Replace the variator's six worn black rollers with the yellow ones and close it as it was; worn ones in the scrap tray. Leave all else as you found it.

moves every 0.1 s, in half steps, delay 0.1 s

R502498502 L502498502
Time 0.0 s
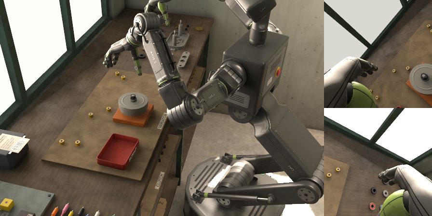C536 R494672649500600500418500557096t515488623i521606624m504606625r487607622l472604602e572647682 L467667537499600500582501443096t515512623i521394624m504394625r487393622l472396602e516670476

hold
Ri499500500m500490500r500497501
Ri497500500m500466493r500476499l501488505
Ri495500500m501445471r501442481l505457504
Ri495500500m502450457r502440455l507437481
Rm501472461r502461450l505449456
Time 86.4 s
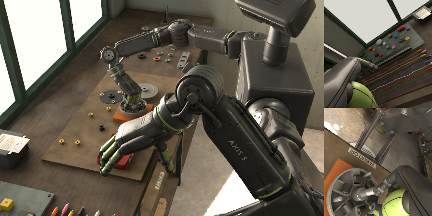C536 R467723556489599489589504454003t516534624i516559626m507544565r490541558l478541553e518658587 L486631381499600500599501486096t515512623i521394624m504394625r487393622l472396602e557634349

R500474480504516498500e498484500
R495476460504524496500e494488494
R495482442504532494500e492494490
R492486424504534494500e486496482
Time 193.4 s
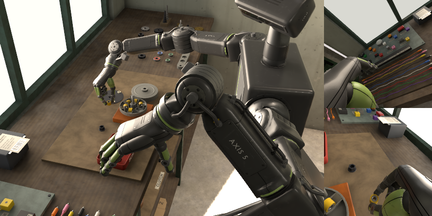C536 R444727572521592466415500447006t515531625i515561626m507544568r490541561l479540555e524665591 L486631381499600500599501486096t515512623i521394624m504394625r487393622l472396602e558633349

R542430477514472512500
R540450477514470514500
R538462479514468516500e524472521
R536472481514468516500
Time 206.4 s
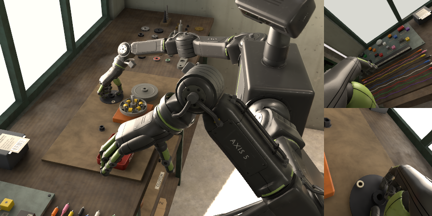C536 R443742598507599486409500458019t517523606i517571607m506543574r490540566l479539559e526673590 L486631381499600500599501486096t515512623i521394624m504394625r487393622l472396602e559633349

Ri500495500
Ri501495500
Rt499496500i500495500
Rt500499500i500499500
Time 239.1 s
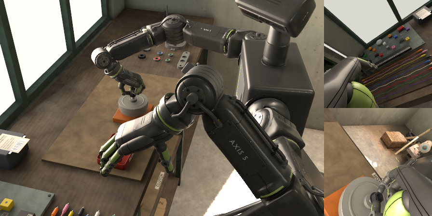C536 R470716563502600504599498516006t518531607i518561608m507545562r490543556l478542551e512651578 L486631381499600500599501486096t515512623i521394624m504394625r487393622l472396602e558633349

R502502502
hold
hold
R502500500
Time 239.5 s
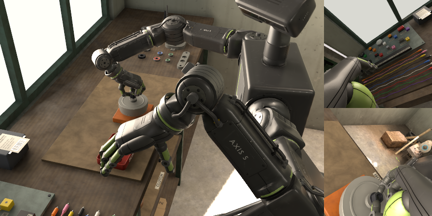C536 R470717563502600504599498516006t518531607i518561608m507545562r490543556l478542551e512651578 L486631381499600500599501486096t515512623i521394624m504394625r487393622l472396602e558633349

R502502500500502500500
R502502502498518502500
R500500502496542504500
R500502502494572504500e514510520
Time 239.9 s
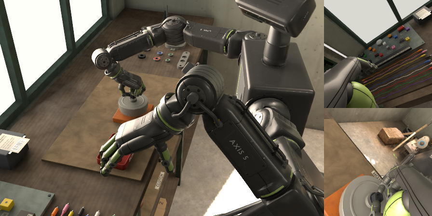C536 R470718563501600503600499506006t518531607i518561608m507545562r490543556l478542551e512652578 L486631381499600500599501486096t515512623i521394624m504394625r487393622l472396602e558633349

R500502502496598504500
R500502504498612502500
R500502504500614502500e553506561
R500502506500616502500
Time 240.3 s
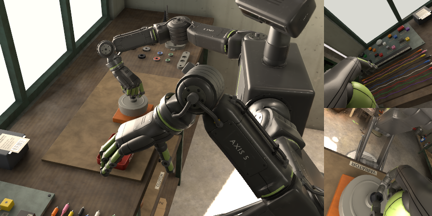C536 R469718563500600500578500437007t518531607i518561608m507545562r490543556l478542551e517655585 L486631381499600500599501486096t515512623i521394624m504394625r487393622l472396602e558633349

R500502506500616502500e582496574
R502502506500616500500
R502502506500616500500
R504502506500612502500e589482554
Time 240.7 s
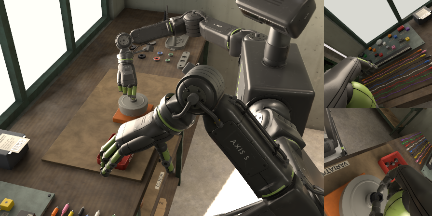C536 R469718564501600500503500400007t518531607i518561608m507545562r490543556l478542551e533654600 L486631381499600500599501486096t515512623i521394624m504394625r487393622l472396602e559633349

R504500506500604502500
R504500506500590502500
R506500506500574502500e542478519
R506502504500564500500
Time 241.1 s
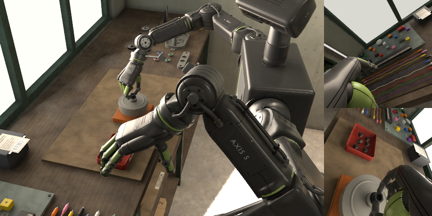C536 R469718564500600500436500423007t518531607i518561608m507545562r490543556l478542551e549650609 L486631381499600500599501486096t515512623i521394624m504394625r487393622l472396602e558633349

R506502504500562500500
R506502504502560500500
R506502502502558500500
R506502502500558500500
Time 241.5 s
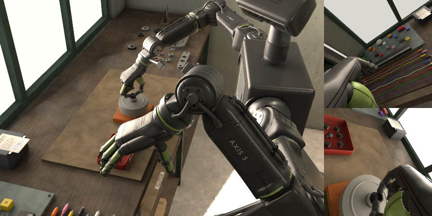C536 R469718564500600500409500459006t518531606i518561608m507545562r490543556l478542551e554647611 L486631381499600500599501486096t515512623i521394624m504394625r487393622l472396602e558633349

R506502502500562500500
R508502502502572500500
R508500502502580500500
R506500502502590500500t499508496
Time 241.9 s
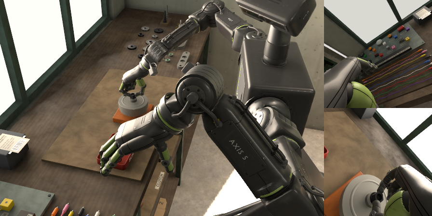C536 R470718564500600500400500508006t518532606i518561608m507545562r490543556l478542551e553648610 L486631381499600500599501486096t515512623i521394624m504394625r487393622l472396602e558633349

R506502500502602500500
R506502500502612500500e411508456
R506500500500616500500
R506500498502618500500
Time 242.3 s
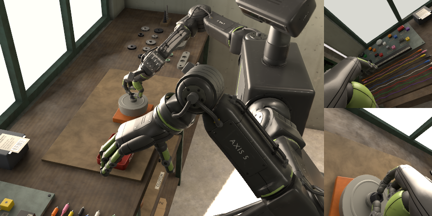C536 R470718564500600499435500576006t517531607i518561608m507545562r490543556l478542551e538650604 L486631381499600500599501486096t515512623i521394624m504394625r487393622l472396602e558633349

R504502498502614500500e423518436
R504502498502612500500e431486437
R504502498500612498500e435456433 Le504500500
R504502498500602498500t500505498i501492496e449450439
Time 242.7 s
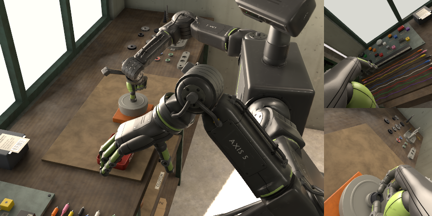C536 R470718564500600500515500599006t517531606i518561608m507545562r490543556l478542551e522652591 L486631381499600500599501486096t515512623i521394624m504394625r487393622l472396602e558633349

R502500498500576500500t500501500i500498500e465466455
R502500498500548502500t500498500i500502500
R502500500500522500500t500496500i500504500
Rt499492501i499507499m500500502r500499501l500499501e496498494
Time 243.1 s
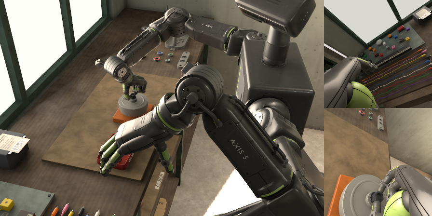C536 R470718563500600500561500579008t517530607i518563608m507545562r490543556l478542551e514645581 L486631381499600500599501486096t515512623i521394624m504394625r487393622l472396602e558633349

Rt500494500m500499506r500498504
Rt500498500m500499508r500499503l501498505
R502498502500492502500i500501500m500499507r500499507l501499504
R502500502500476502500m500500506r500499505
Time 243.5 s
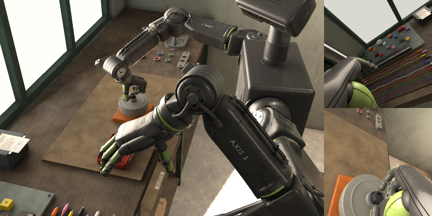C536 R470718563501600500561499579017t517524607i517569608m507544569r490541559l478540554e513644581 L486631381499600500599501486096t515512623i521394624m504394625r487393622l472396602e558633349

R502500504498452500500r500499505l501499503
R504500504498424500500l501499503e521478524
R504498504500402500500r500500502
R504498504500392500500l500500502
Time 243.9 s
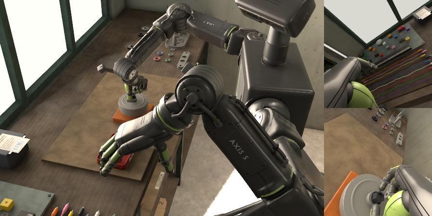C536 R470719563500600500521500598016t517525607i517569608m507544574r490540565l479539558e516642584 L486631381499600500599501486096t515512623i521394624m504394625r487393622l472396602e559633349

R502498504500390500500e553474551
R502500502498390500500e565490559
R500498502498388498500
R500498504498388500500e596526570
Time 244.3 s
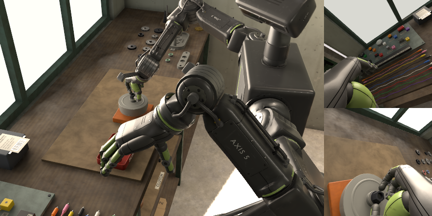C536 R470718564501600500433501574016t517525607i517569608m507544574r490540566l479539559e532638599 L486631381499600500599501486096t515512623i521394624m504394625r487393622l472396602e559632349

R500498504500392500500
R502498506500400502500
R500498504498408502500
R500500504498424500500
